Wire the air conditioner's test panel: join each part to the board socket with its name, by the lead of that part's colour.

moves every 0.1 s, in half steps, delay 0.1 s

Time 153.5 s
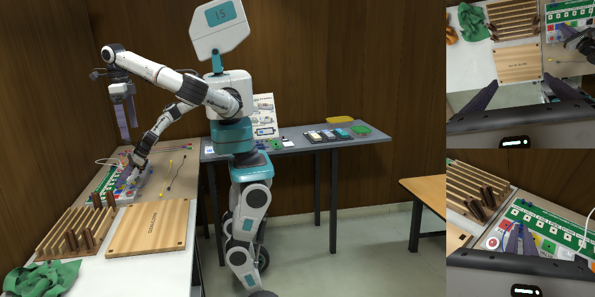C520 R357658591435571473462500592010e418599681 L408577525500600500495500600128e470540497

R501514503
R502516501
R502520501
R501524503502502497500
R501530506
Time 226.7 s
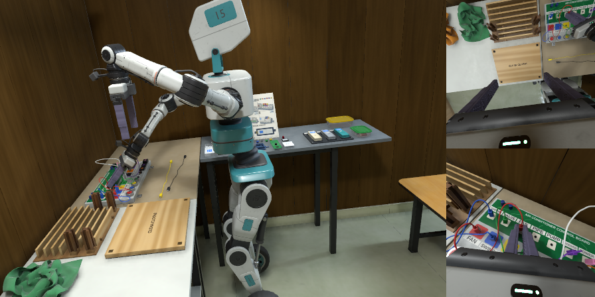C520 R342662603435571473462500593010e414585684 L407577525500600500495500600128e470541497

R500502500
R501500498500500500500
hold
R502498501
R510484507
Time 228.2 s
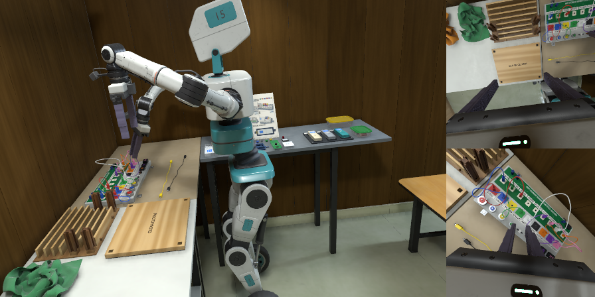C520 R375633623465594498443480580026e415555696 L408576525500600500495500600128e470541497

R565510580549470458500
R558518587547468461500
R556526593545466463500
R553532598543466466500
R547538601539464468500e498512506
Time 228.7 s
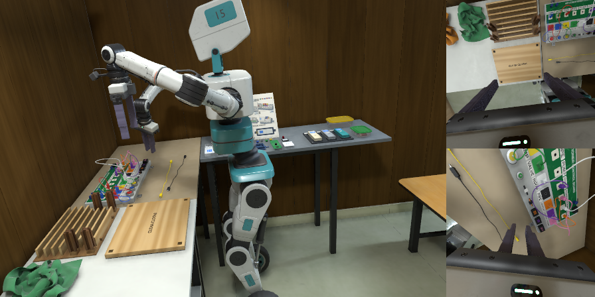C520 R391637646494594535415477547026e414553692 L408577525500600500495500600128e470541497

R543544604537464469500
R541548603536466471500
R539558594532470473500
R531564584530472476500
R522564566524478482500
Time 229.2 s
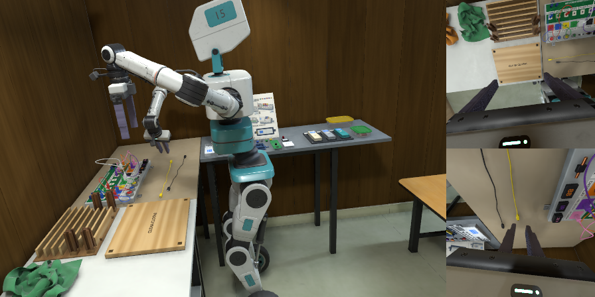C520 R403653675502576565401495510026e413563695 L408577525500600500495500600128e470541497

R513558542515486488500e497536491
R506538520509494494500e498522492
R502520508e499514494
Re500504500
hold
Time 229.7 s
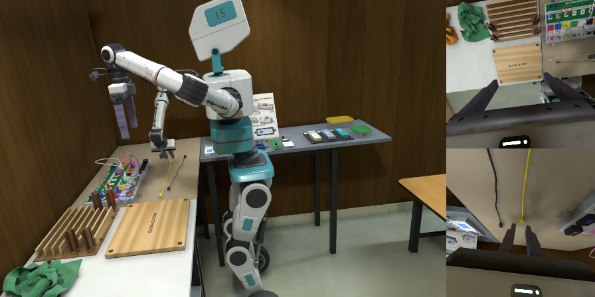C520 R405662681502570571400500503026e413569693 L408577525500600500495500600128e470540497

hold
R498518506
R498534511
R499538509
R498534503500498500480
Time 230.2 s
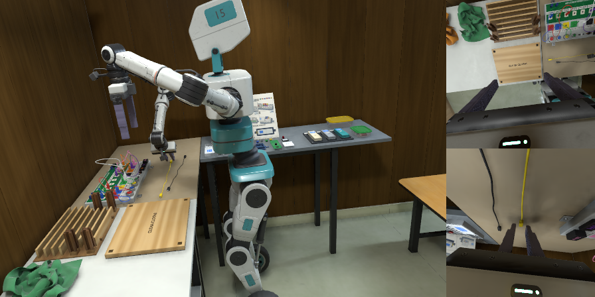C520 R404666683502571571400500503026e413571693 L408577525500600500495500600128e470540497

R500520500
hold
R501508498497500501500
hold
hold
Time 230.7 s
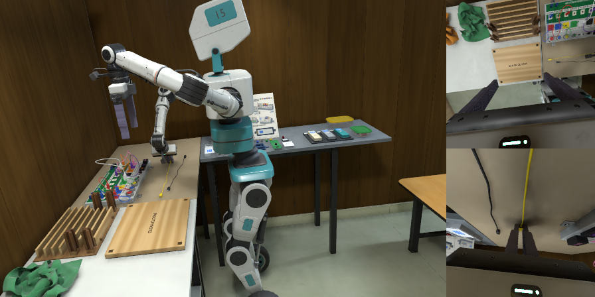C520 R404669683502570571400500502011e413574692 L408577525500600500495500600128e470540497

hold
hold
R498490499494502501500
R494468494490506505500
R480434483482516510500e504444534
R470412466474524514500e509432541
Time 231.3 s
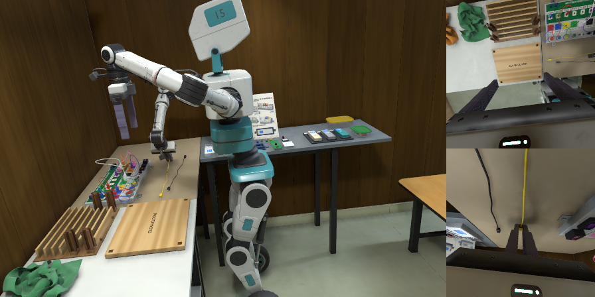C520 R403664682502574567400497506010e413571695 L407577525500600500495500600128e470540497

R458408451466532519500e514436545
R448414445463536521500e518444542
R439422439460538522500
R435432434458538525500
R430448431456538528500
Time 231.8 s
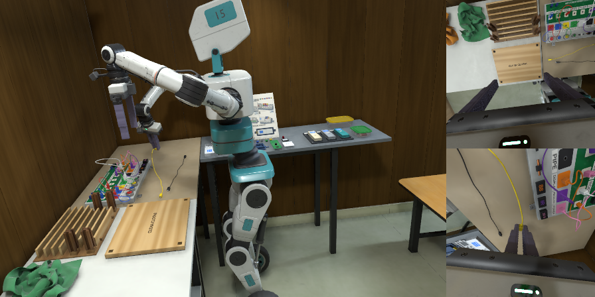C520 R390641667503593537409487540010e417555706 L408577525500600500495500600128e470541497

R424460430456536531500
R418476431457532534500
R414490430456530538500e506508520
R411504431457528541500e501516513
R410516430458526539500e497530508
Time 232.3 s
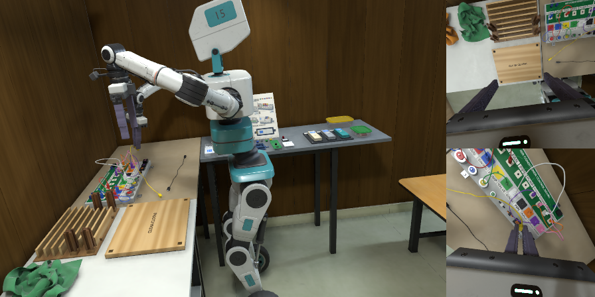C520 R368633648478598500432485572010e419554712 L408577525500600500495500600128e470541497

R411530431460526541500e493544500
R414542435460526541500e489554491
R424558441463524538500e490566489
R437572450467520533500e491582480 Le500500500
R459576464475514524500e496580483
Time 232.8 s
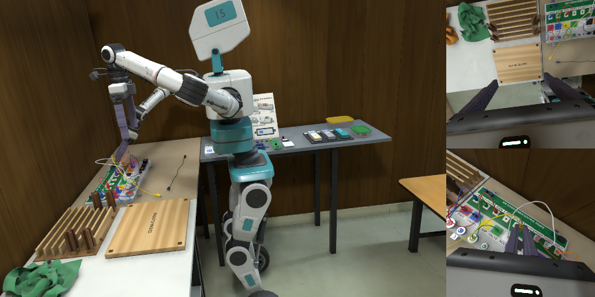C520 R345644631444579477456495590010e417566711 L408577525500600500495500600128e470540497

R480572480486508515500e502568489
R494548491493504507500e503544492
R501528498
hold
hold
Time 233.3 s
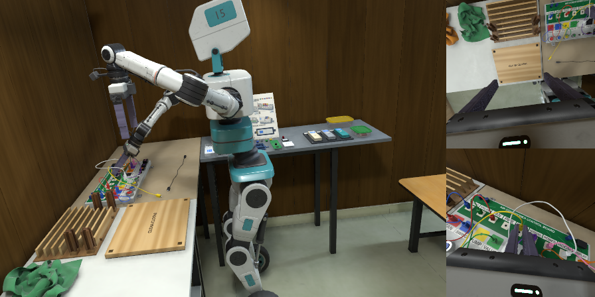C520 R341657627435571473462500592010e417581708 L408577525500600500495500600128e470540497

R501502498500500500500
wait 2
R500500500
hold
R501506498
R501512498
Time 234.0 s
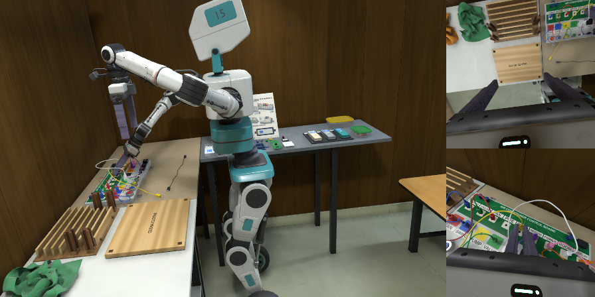C520 R341657627435571473462500592010e417582708 L408577525500600500495500600128e470540497

R501516498
R501516498
R502516501
R502518504
R502528504502500497500
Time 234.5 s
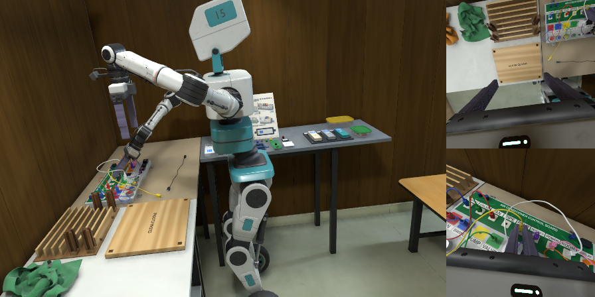C520 R341660627434570473462500592010e417584707 L408577525500600500495500600128e470540497

R504536505
R507540504504500493500
R507548507504502491500
hold
R507540507
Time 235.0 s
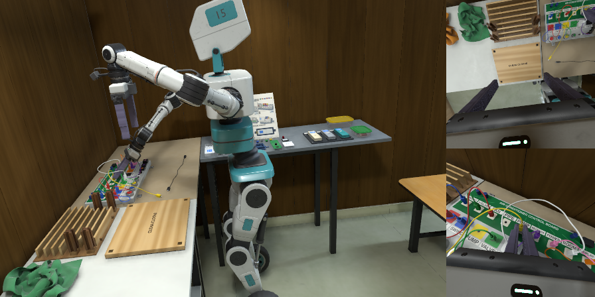C520 R341662627434570473462500592010e417585707 L408577525500600500495500600128e470540497

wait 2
R502522504502500497500
R500506500500500500516e498494499
R500502500e497490498
Re498498496
hold
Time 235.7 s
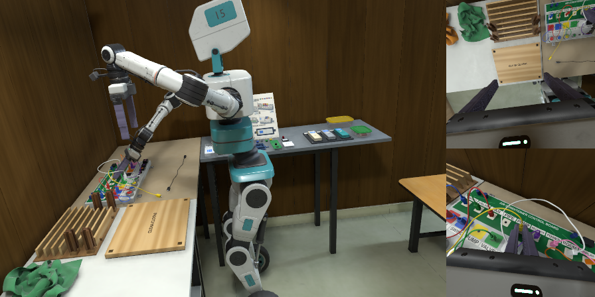C520 R341662627434570473462500592010e417585707 L408577525500600500495500600128e470541497

R503498499
R512482503
R525462509499502497500
R548436514497506493500
R568418516498508489500e507442538
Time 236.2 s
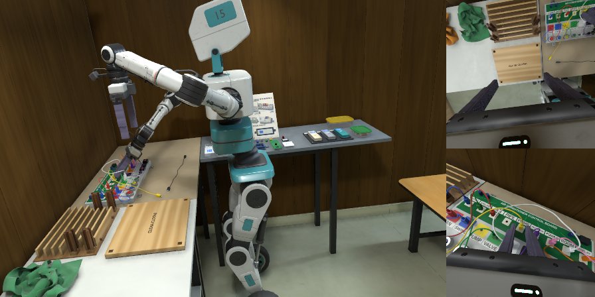C520 R344658628434570473462500593026e418583710 L407577525500600500495500600128e470541497

R584410506496514481500
R590414494494522472500
R589430472493532462500
R588448452491538451500e479456441
R580470435489542443500
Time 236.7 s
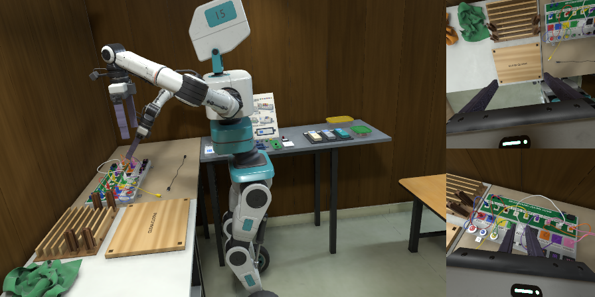C520 R365636627446581479480511597026e418569714 L408577525500600500495500600128e470541497

R573488423489544440500
R568506420485544438500
R565516421483540437500
R560526425482536436500
R555536426479532437500
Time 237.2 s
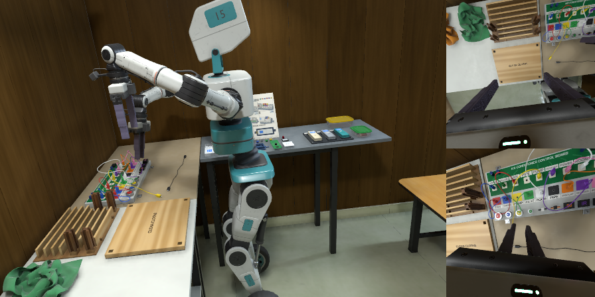C520 R387634606495598480533520592026e412572689 L408577525500600500495500600128e470541497

R551548428479530437500
R549556432478526438500
R544568436477524443500e518578457
R540576442480524449500
R533574457486518462500
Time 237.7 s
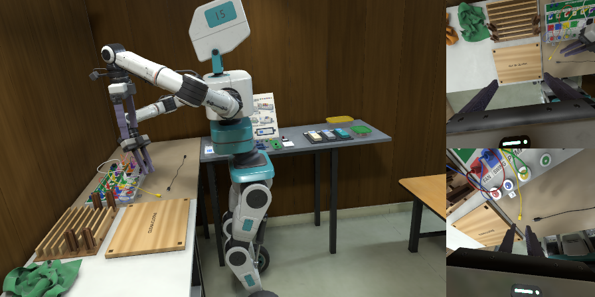C520 R399647589538583460562509578026e415588678 L408577525500600500495500600128e470541497

R521566471491512477500
R511544483497506491500
R504522493499502497500
R501508498
hold
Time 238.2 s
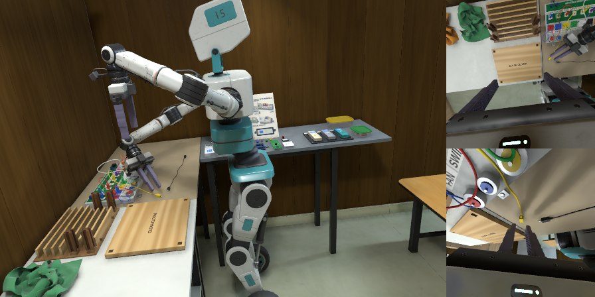C520 R405662581550571450570500571026e420600670 L408577525500600500495500600128e470541497

hold
hold
hold
R505514496500502500500
R510526492
R508526491
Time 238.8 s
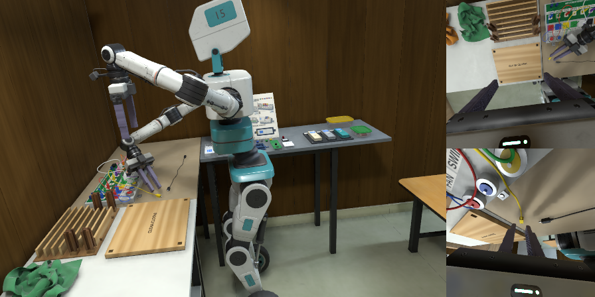C520 R405663581550571450571500571026e420601670 L408577525500600500495500600128e470541497

R502518497500500500484
R500510500
hold
hold
hold
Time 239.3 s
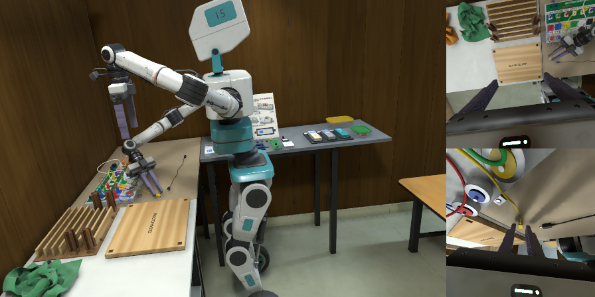C520 R406667580550571450571500571026e421602669 L408577525500600500495500600128e470541497

hold
R500502500
R500512500
R500522500500500500494
R500520500
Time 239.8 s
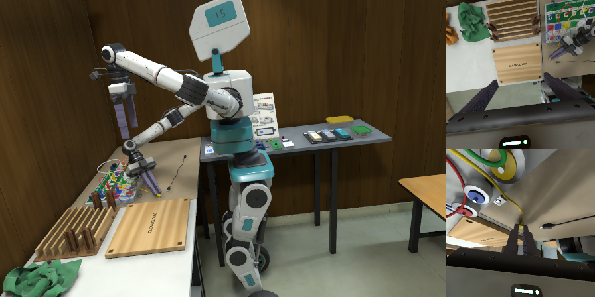C520 R406667580550570450571500571010e422603668 L408576525500600500495500600128e470540497

hold
R500522500
hold
hold
R497504505502500504500
R492482509506496509500
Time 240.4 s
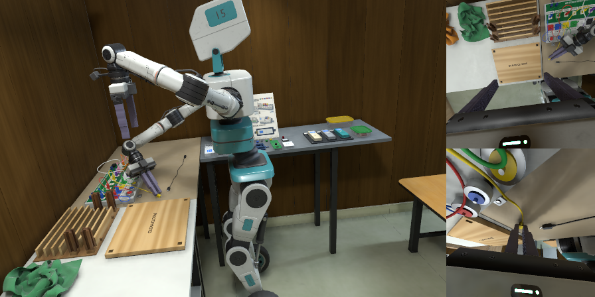C520 R406667580550570450571500571010e422603667 L408577525500600500495500600128e470541497

R481444521510488518500e475454524
R474412533512480529500e466428530
R466406545516474539500e468414532
R462412552520470546500
R456422553522468550500
